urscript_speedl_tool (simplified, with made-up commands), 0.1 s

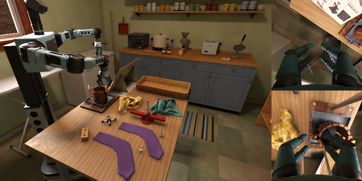R -254 543 1115, -2 100 -1, -96 -2 27, 46, tips 18 -31 131, 19 31 131, -19 31 131, -19 -31 131. L -370 396 1521, 0 100 0, 11 0 -99, 20, tips 18 18 131, 19 -18 131, -19 -18 131, -19 18 131. Base. Camera 725, 0 47 88, 100 0 0

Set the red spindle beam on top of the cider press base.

right: speedl(in_tool([0.053, -0.154, 0.022, 0.01, 0.00, 1.28]), a=5)
right: rq_move(150)
right: set_thumb([0.000, 0.000, 0.000])
right: set_index([0.000, 0.000, 0.000])
right: set_middle([0.000, 0.000, 0.000])
right: set_ring([0.000, 0.000, 0.000])
left: speedl(in_tool([0.000, 0.000, 0.000, 0.00, 0.00, 0.00]), a=5)
left: rq_move(208)
left: set_thumb([0.000, 0.000, 0.000])
left: set_index([0.000, 0.000, 0.000])
left: set_middle([0.000, 0.000, 0.000])
left: set_ring([0.000, 0.000, 0.000])
set_base([0.000, 0.000, 0.00])
